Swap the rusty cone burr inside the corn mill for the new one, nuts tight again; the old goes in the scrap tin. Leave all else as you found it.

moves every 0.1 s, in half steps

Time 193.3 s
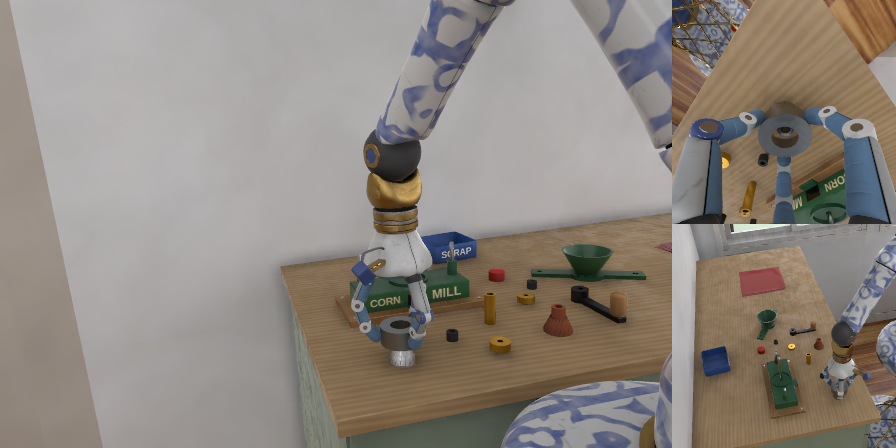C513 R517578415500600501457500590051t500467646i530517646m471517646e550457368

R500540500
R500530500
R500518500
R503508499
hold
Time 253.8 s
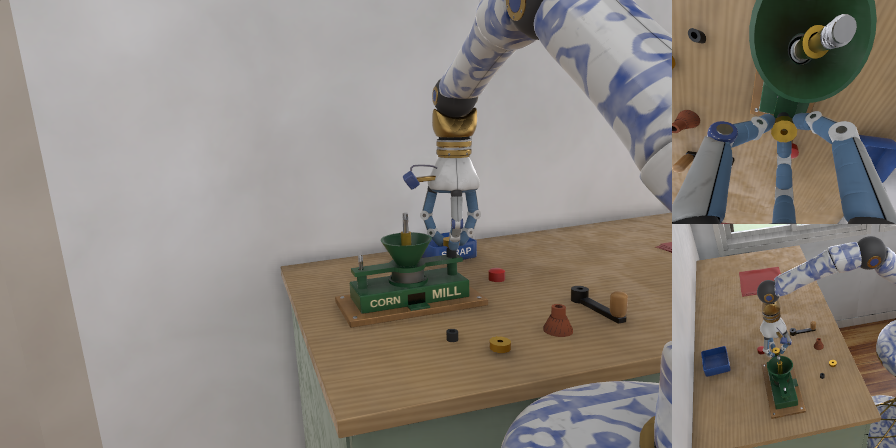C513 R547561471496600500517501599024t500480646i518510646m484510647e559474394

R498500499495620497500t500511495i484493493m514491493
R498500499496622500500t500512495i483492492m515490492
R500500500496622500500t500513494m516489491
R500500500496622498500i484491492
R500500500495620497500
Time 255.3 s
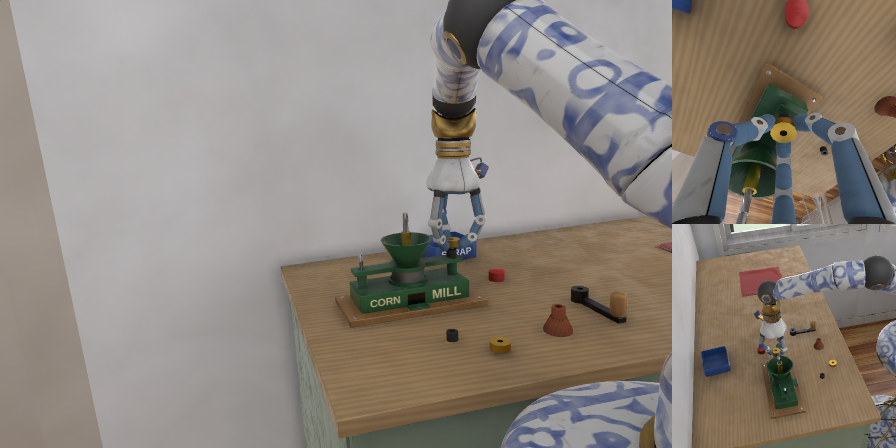C513 R547561470497600500522501402023t500481646i516510646m483510647e541480392

R500500500500498500500t500509496i489492495m513492493
R500500500500488500500t500503499i496497499m505497498
R500498500502448501500t500499500i501500500m499500500
R502496501504406502500t500499500i501500500m499501500
R500494500505384503500t500498500i502500500m499502500
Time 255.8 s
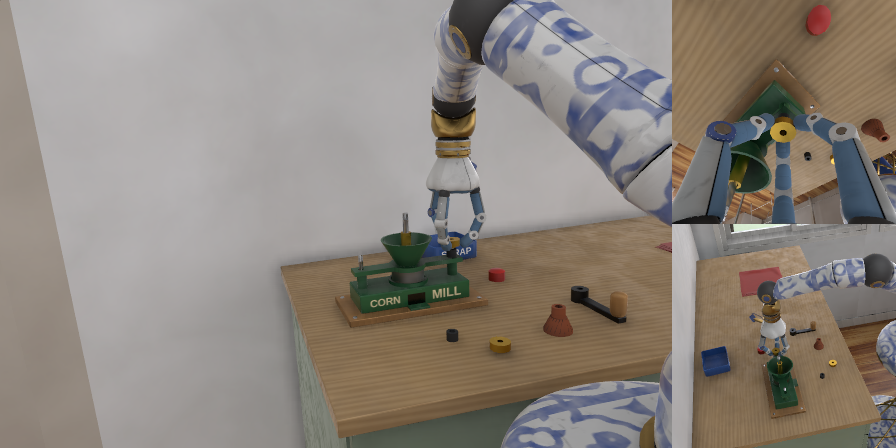C513 R547561471497600500555501416027t500478647i517512647m481510647e544478392

R500494500505378503500t500498500i502500500m499502500
R500496500504378502500t500497499i503502499m498502499
R500498500504378502500t500498499
R500500500505378503500t500499500i502501500m498501500
R500498500505378503500i502500501
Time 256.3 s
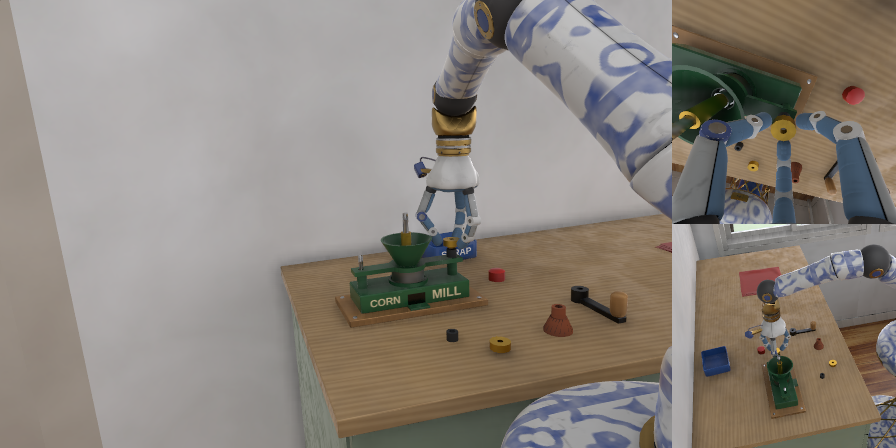C513 R547560471497600500599503512033t500475646i520513646m479512647e551475392

R500498500506378501500
R500500500506378501500
R500500500504378502500t500499500
R500502500504378502500
R500504500505378503500
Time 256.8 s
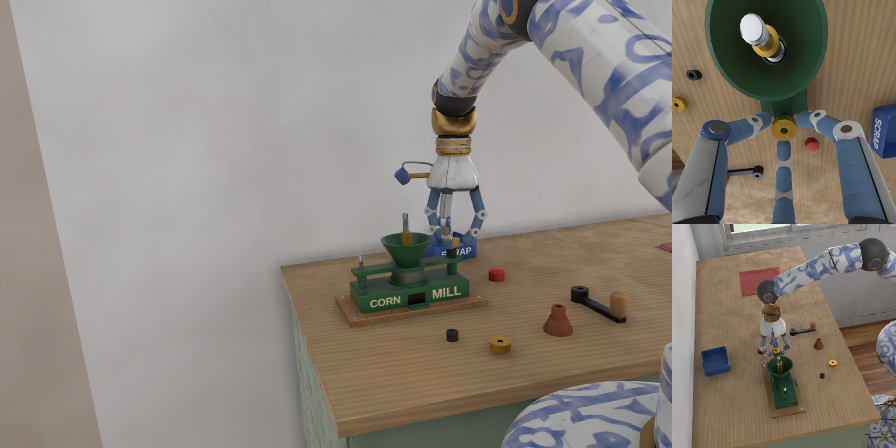C513 R547560471497600500533501594034t500475646i522513647m478512647e558474394

R501504498505386503500
R501504498504428502500
R500502500500474500500
R500500500500496500500
hold
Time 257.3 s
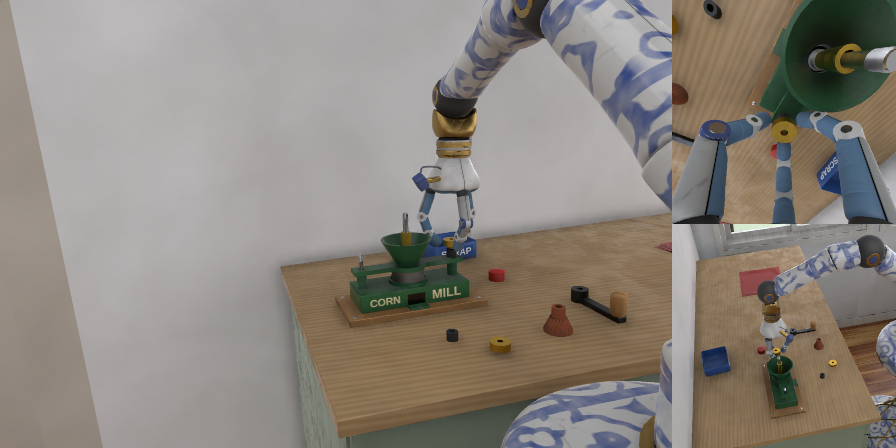C513 R547561471496600500479499598035t500474646i522513647m478512647e561473394

hold
R500500500500502500500t500502501i497499500m503498500
Rt500504501i495497500m505497500
R500500500500504500500t500505500m505497500
Rt500506500i495497500m506497500
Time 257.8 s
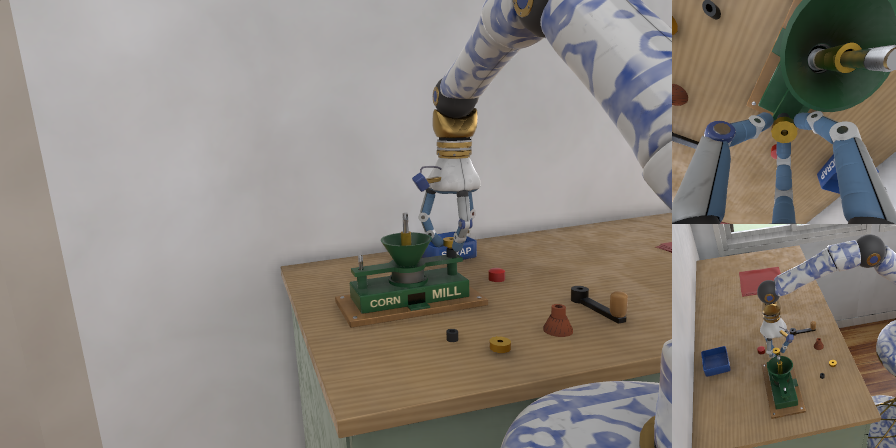C513 R547561471496600500480499598027t500478647i519511647m481510647e561473394

R500498500500504500500t500506499i499500499m501500499
R500498500498512499500t500503499i496498498m505497498
R500500500496552498500t500507496i489494494m512493494e481504498
R500500500496594498500t500512494i483490491m517490491
R498500499496616498500t500513493i481491490m517490490
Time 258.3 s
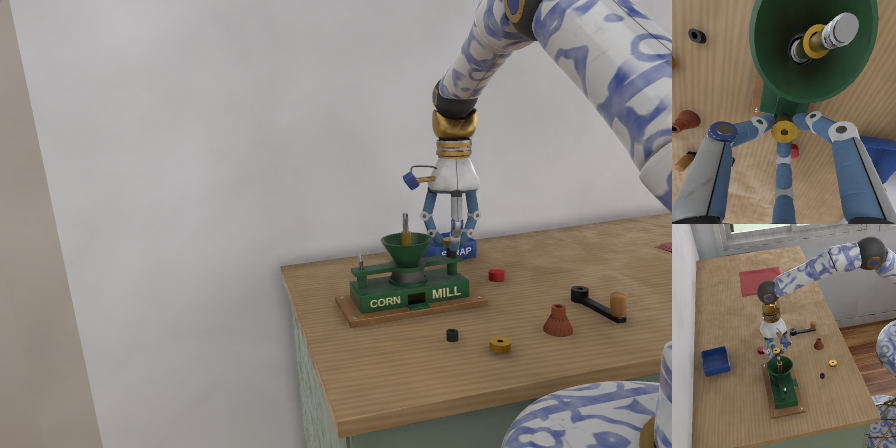C513 R547561471497600500517501599023t500480647i518509646m483509647e558474394

R500498500496620500500t500513494i482491491
R500498500494622499500m516491491
R500498500494622499500
R500498500495620497500
R500498500495620497500
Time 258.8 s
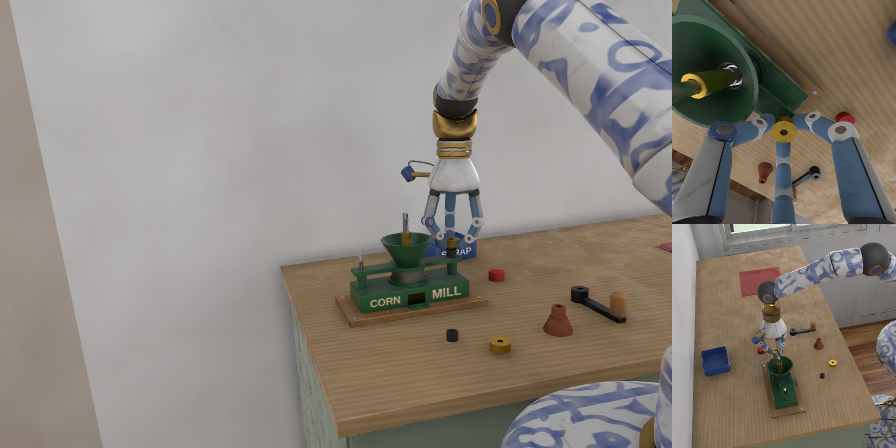C513 R547561470496600500595504530023t500480646i517509646m483509646e552475393

R500498500494622499500
R500498500496622500500
R502498501496620498500
R502498501495620497500
R502498501494620499500
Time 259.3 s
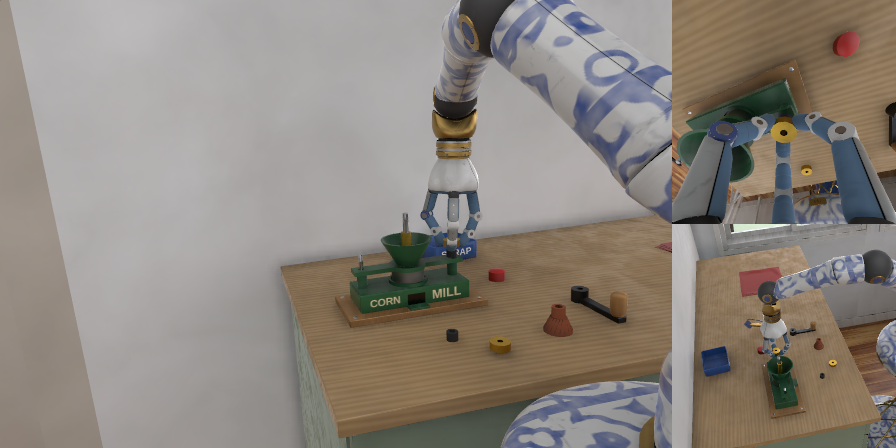C513 R547561470497600500569503428023t500480646i517509646m483509647e545478392

R502498501494614499500
R502498501496572500500i484491492m518492491e480514500
R502498501498528499500
hold
Rt500511496i487492494m516493492
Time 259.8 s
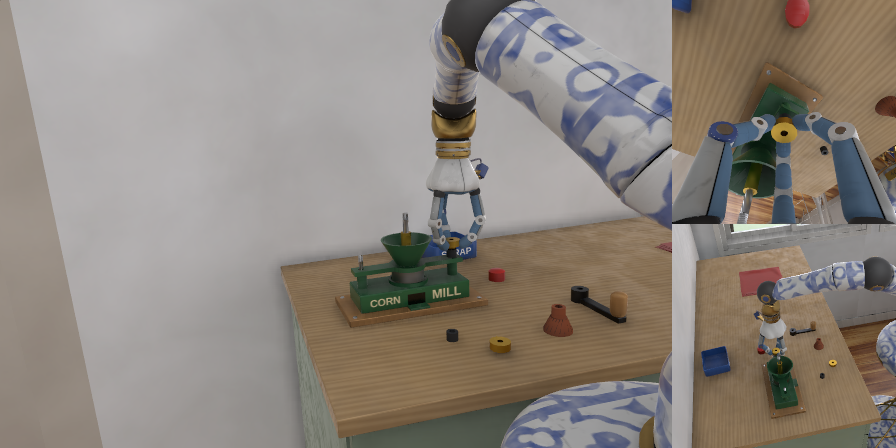C513 R547561471497600500522500402023t500481646i517510646m483509647e541480392

Rt500508496i489494495m513494494
Rt500503499i496498499m505498498
R503498499502488501500t500499500i501500500m499500500
R503496499504448502500t500499500m499501500
R501494498504406502500t500498500i502501500m499501500
R500492500504382502500t500498499m500502499
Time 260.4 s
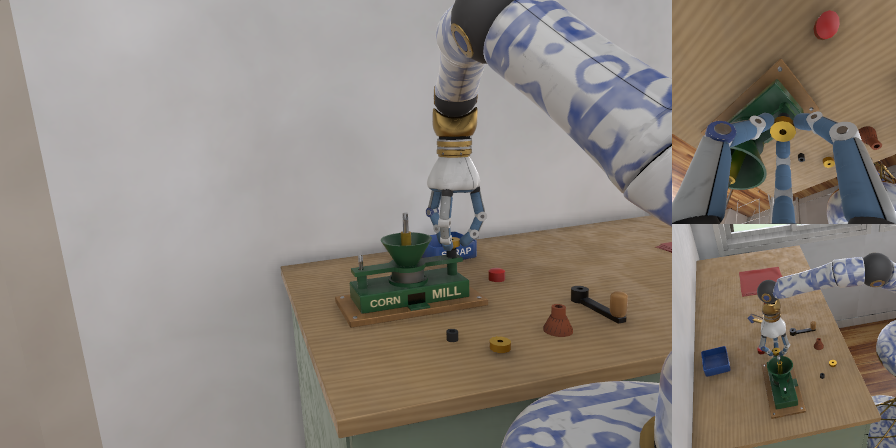C513 R547560471496600500563502423028t500478647i519511647m480510648e544479392

R500494500505378503500t500496499i504502499m498502499
R500498500506378501500i502501500
R500498500506378501500t500498500m497501500
R498498499506378501500i501500500m498501500
R500498500505378503500i501500500m499501500
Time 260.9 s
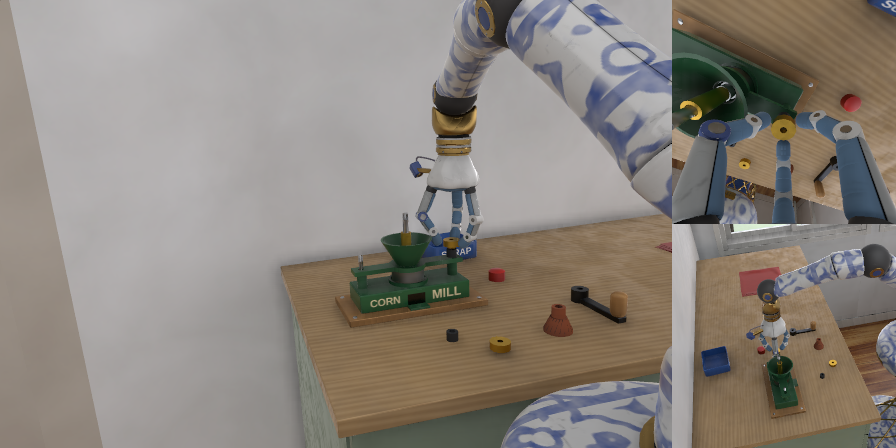C513 R547560471496600500597503523034t500474646i521512646m477512647e550475392

R501500498504378502500m500501500
R500500500504378502500
R500500500506378501500
R500502500506378501500
R500506500505378503500
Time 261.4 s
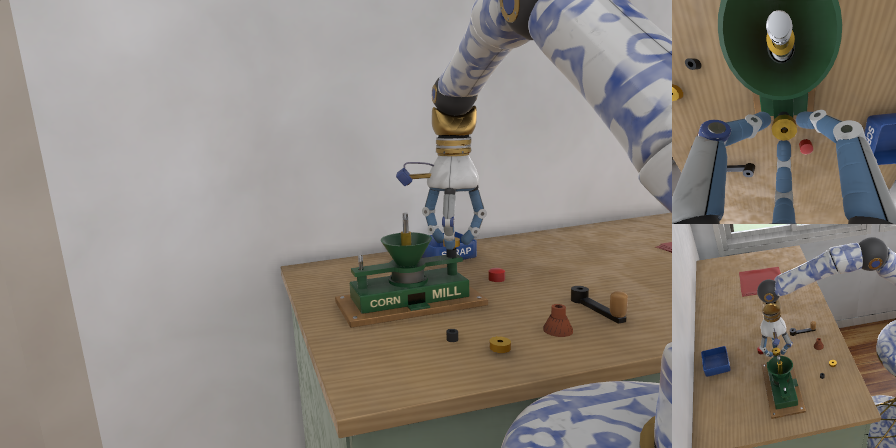C513 R547560471497600500522501598035t500474646i522512646m478513647e557474393

R500508500504386502500
R501504498502428501500
R501500498502474501500
hold
R500500500500500500500
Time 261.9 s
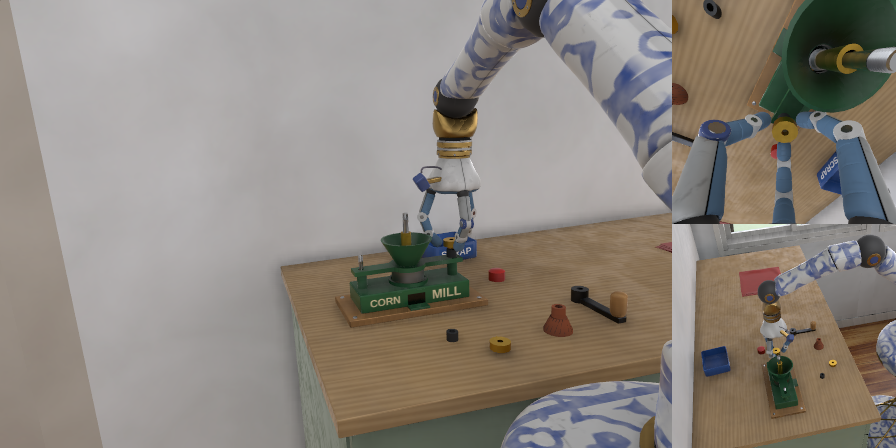C513 R547561470496600500479499598035t500474646i522512646m478513647e561473394

Rt500502501i498499501m503498500
R500500500500502500500t500504501i496498501m505497500
R500500500500504500500t500504500i496498500
R500500500500504500500t500506500i494497500m505497500
Rt500506500i497498500m505497500
